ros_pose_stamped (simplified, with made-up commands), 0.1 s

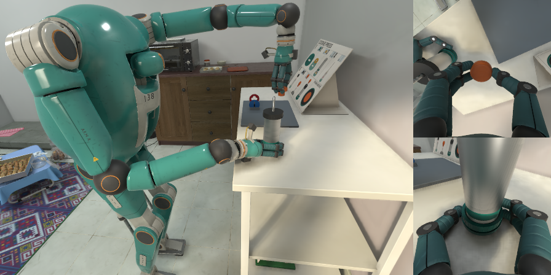R 545 11 795, 69 67 -28, 72 -69 12, 65, tips 0 -43 145, 12 37 145, -12 41 146. L 587 149 963, 1 -1 -100, 51 86 0, 29, tips 0 23 144, 12 -23 146, -12 -23 146. Base. Camera 459 -687 1205, -18 86 -47, 98 16 -7
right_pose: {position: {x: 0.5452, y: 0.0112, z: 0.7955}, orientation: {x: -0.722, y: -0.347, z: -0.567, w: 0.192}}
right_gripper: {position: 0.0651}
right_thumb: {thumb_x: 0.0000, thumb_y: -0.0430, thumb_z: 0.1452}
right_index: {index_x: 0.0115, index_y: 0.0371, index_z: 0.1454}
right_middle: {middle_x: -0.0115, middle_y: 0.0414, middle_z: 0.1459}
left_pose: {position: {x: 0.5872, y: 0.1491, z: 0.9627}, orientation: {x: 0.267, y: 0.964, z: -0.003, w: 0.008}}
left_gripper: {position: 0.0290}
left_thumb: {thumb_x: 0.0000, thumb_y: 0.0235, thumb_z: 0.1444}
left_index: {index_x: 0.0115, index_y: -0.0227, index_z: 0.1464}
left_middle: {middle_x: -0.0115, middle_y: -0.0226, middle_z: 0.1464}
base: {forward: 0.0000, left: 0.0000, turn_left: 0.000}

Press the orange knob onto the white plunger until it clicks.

right_pose: {position: {x: 0.5452, y: 0.0112, z: 0.7951}, orientation: {x: -0.722, y: -0.347, z: -0.566, w: 0.192}}
right_gripper: {position: 0.0627}
right_thumb: {thumb_x: 0.0000, thumb_y: -0.0419, thumb_z: 0.1451}
right_index: {index_x: 0.0115, index_y: 0.0371, index_z: 0.1456}
right_middle: {middle_x: -0.0115, middle_y: 0.0395, middle_z: 0.1453}
left_pose: {position: {x: 0.5739, y: 0.1043, z: 0.9879}, orientation: {x: 0.267, y: 0.964, z: -0.004, w: 0.007}}
left_gripper: {position: 0.0142}
left_thumb: {thumb_x: 0.0000, thumb_y: -0.0097, thumb_z: 0.1275}
left_index: {index_x: 0.0115, index_y: 0.0054, index_z: 0.1353}
left_middle: {middle_x: -0.0115, middle_y: 0.0055, middle_z: 0.1353}
